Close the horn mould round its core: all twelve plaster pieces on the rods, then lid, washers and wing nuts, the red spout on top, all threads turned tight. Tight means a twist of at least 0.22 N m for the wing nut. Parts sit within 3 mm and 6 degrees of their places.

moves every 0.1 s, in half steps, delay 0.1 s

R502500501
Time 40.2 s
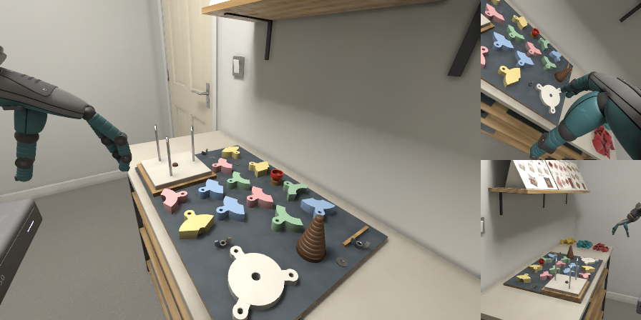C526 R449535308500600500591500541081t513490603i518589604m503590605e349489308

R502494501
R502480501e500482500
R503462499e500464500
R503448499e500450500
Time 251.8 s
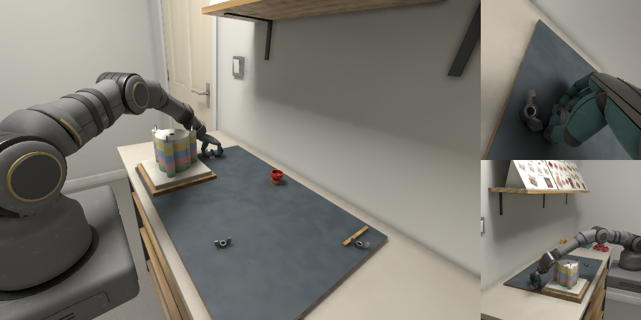C526 R474601452501600495599500517010t515523591i515554592m506537562e433526376

R499502497500488500500t500506498i501493498m500500497
R499502497500474500500
R499502497500466500500m500500497e511464487
R499502497499464502500
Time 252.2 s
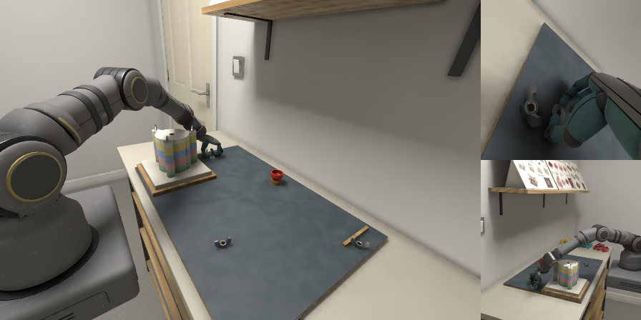C526 R474601452502600495596500527010t515524591i515554591m506537558e433523375

R499500497499476502500
R498496499m500500498
R500490500500496500500
R503484499
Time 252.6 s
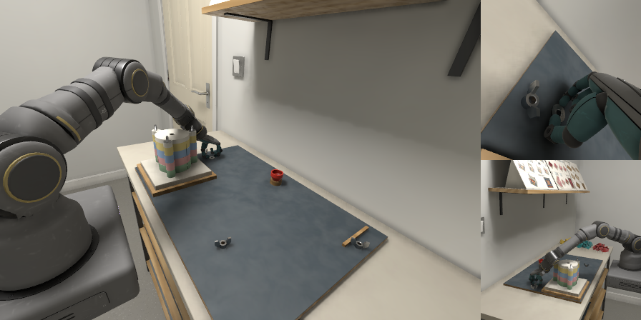C526 R473601452502600495592500539009t515523591i515554592m506537556e435518373

R500476500500500500500m500500498
R494466504500502500500
R482440514500504500500
R467416520500506500500
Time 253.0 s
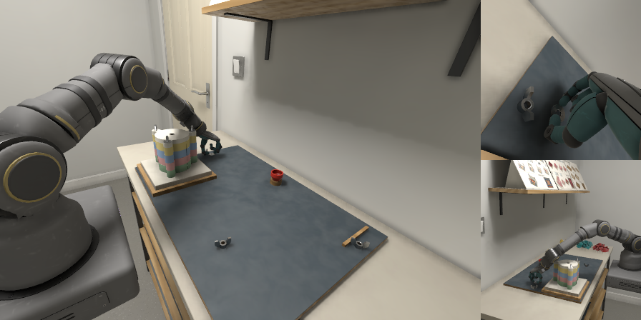C526 R473596453502600495592500539009t515523591i515554592m506537553e434516372

R448390519500508500500
R434378511500508500500
R418378490500510500500
R408390465500510500500
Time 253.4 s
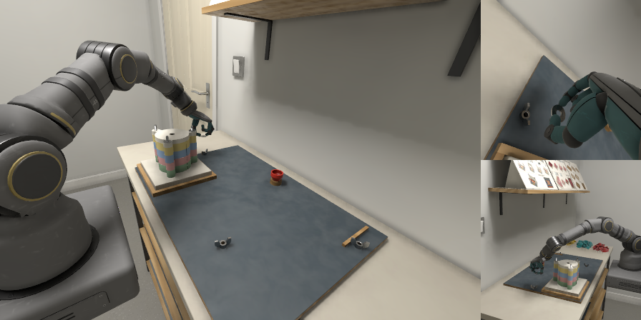C526 R463576456502600495594500535009t514523591i515553592m506537553e430511371

R403408435500510500500
R400426413498508499500
R402448398497508501500
R408466394497508501500
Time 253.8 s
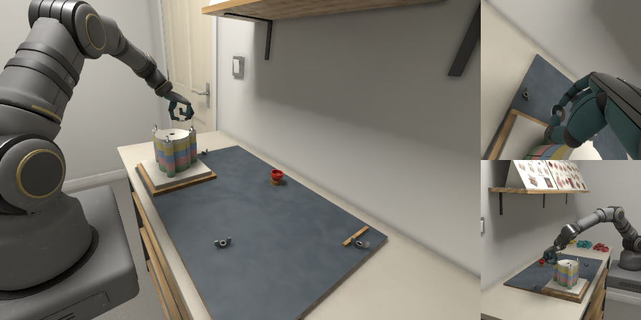C526 R444560444502600496596499529009t514523591i515554592m506537553e422496361

R425484405
R443496425498506499500
R466504453
R484508475
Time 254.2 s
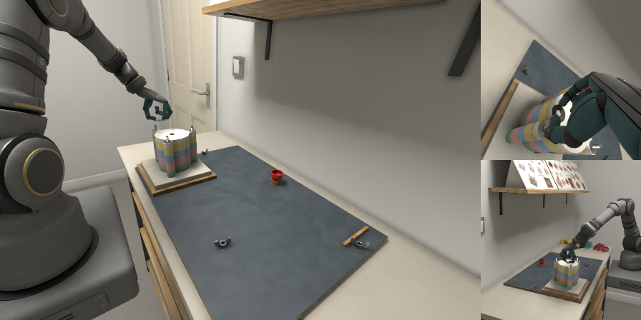C526 R431557428502600496597499526009t514523591i515554592m506537553e417485348

hold
hold
R503500499
hold
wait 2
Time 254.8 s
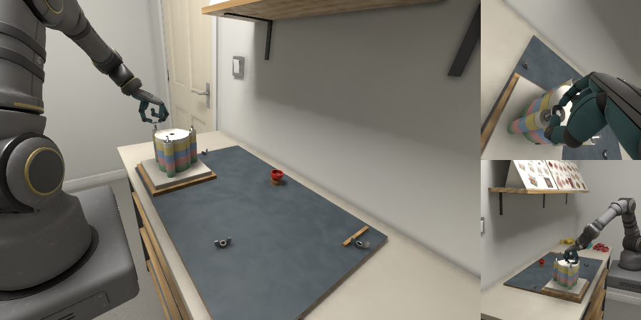C526 R429558426502600495597500525009t514523591i515554592m506537553e417484346

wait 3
R503502499504500501500
R503504499506500500500
R501506496506500500500
R501506496504500500500
R501504498504500501500
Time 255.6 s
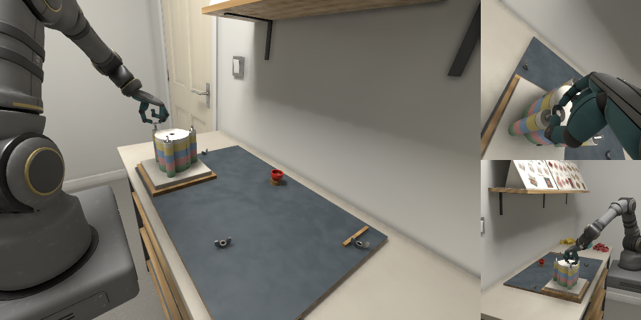C526 R429559426502600498597499525009t514523591i515554592m506537553e417484346

hold
hold
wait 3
R502498501
hold
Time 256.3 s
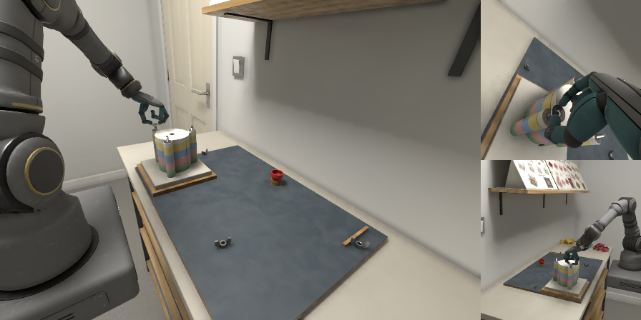C526 R429560426501600499597499525009t514523591i515554592m506537553e417484345

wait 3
R501500496
hold
hold
R503498499
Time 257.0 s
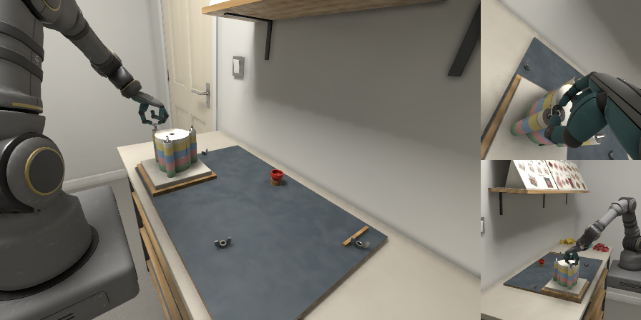C526 R429560426501600499597499525009t514523591i515554592m506537553e417484345

hold
hold
R503498499
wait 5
R503500499
R503502499
hold
R503504499
hold
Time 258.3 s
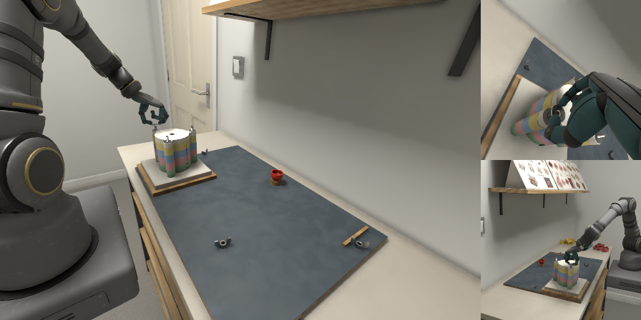C526 R429560426501600499597499525009t514523591i515554592m506537553e417484345

hold
hold
R503500499
R503502499
R500508500
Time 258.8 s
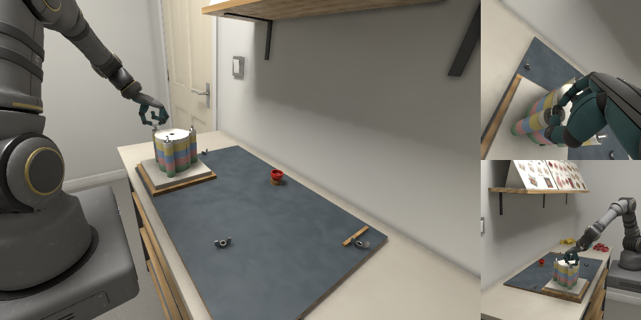C526 R429560426501600499597499525009t514523591i515554592m506537553e417484345

R501512498
R503514499
R503512499
R503510499
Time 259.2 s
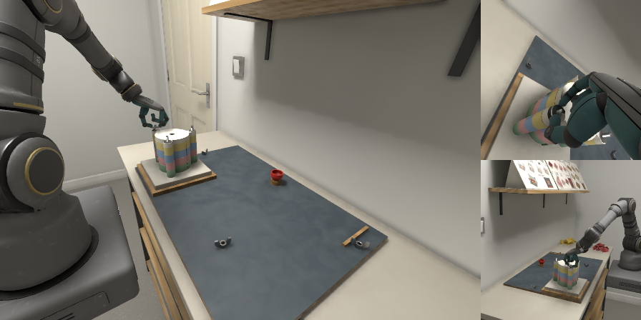C526 R429563426501600499597499525009t514523591i515554592m506537553e416484346

hold
R503504499
hold
hold
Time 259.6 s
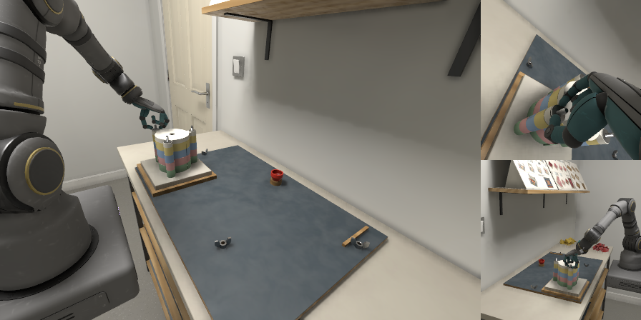C526 R429564426501600499597499525009t514523591i515554592m506537553e416485347

hold
Rt500505498i501495497m500501499
Rt500502499i500498499m500501500
Rt500499500i500501500m500499500
Rt500498500m500499501
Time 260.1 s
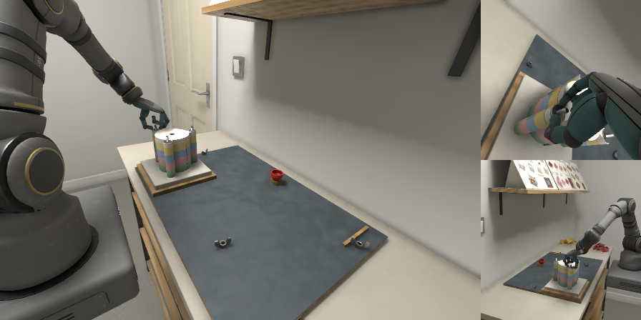C526 R429564426501600499597499525010t514523591i515554592m506538553e416485347

Rt500497500i500502500
Rt499494500i499507500m500500503
Rt499494501i499508500m500500505
Rt499496500m500500505
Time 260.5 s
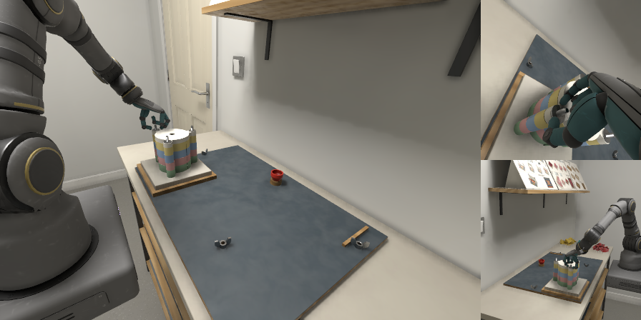C526 R429564426501600499597499525016t514519591i514558592m506537555e416485347

Rm499500505
Rm499500504
R501496498
R501486498
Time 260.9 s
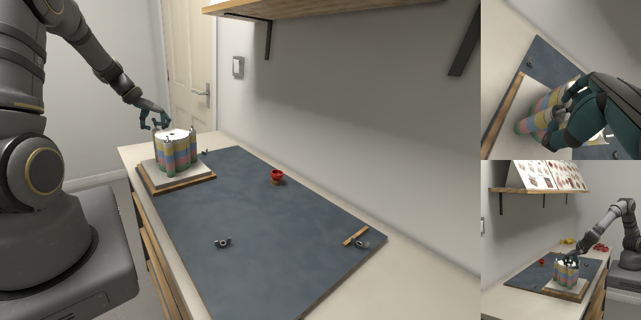C526 R429564426501600499597499525021t513516591i514563592m505536561e416485347

R503474499m500500501
R503466499
R503466499
R502476501
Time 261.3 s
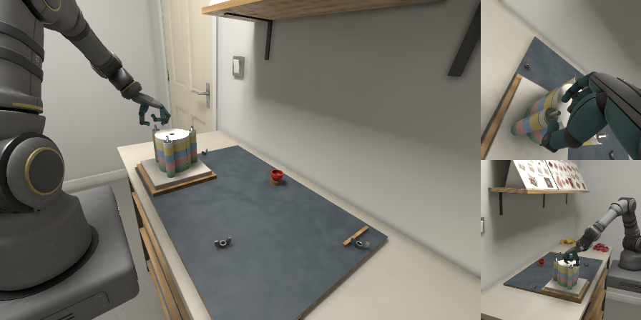C526 R429560426501600499597499525021t513516591i514563592m505536562e417484345

hold
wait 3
Rt501498503i500503504
Rt501492510i499511511
Rt502482513i499520512
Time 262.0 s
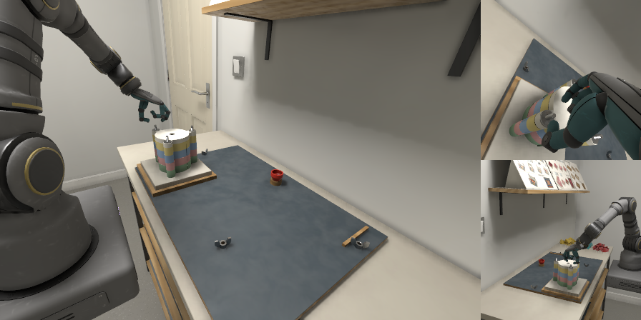C526 R429558426501600499597499525022t513516591i513563593m505536562e417484345

Rt500477509i500521506
Rt499482503
Rt498491499i500506499
Rt499497499i500502500
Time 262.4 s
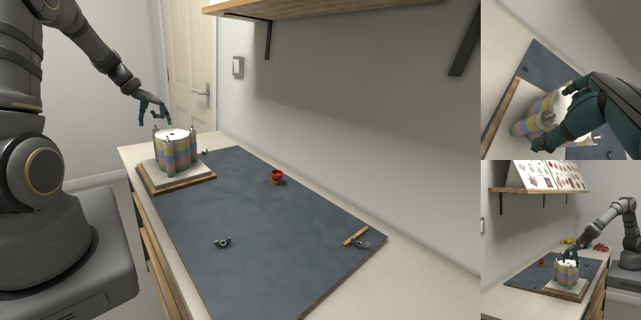C526 R429558426501600499597499525056t514493604i513587604m505536562e417484345

Ri500501500
hold
R503496499t500507501i500497501
R507486503t500513501i500493501
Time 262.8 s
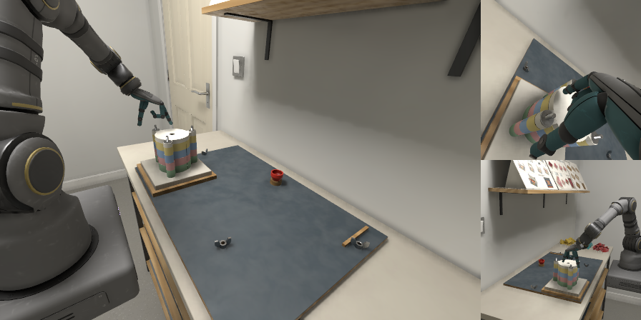C526 R429558426501600499597499525060t513490603i513589604m505536562e417484345

R515474510500498500500t500515501i500488501
R532456527498492499500t500513500i500489500
R550444543496486499500t499506500
R569452560496476499500t500506500i500493499
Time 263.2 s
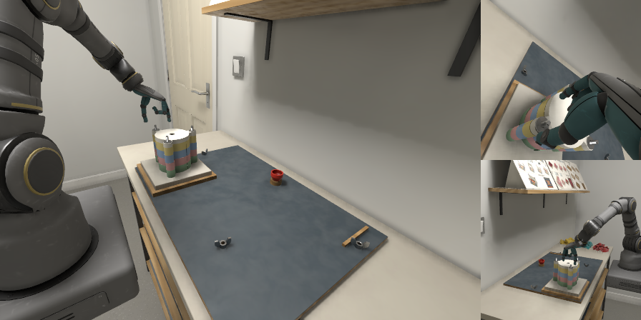C526 R431553428501600499596499527038t513505605i513575606m505536562e417484345

R580476571494468498500t500507500i500499500
R584518577493458497500t500511499i500495500m500500498
R584560577493450497500t500501500m501500500
R576596570493446495500t500501500i500495500
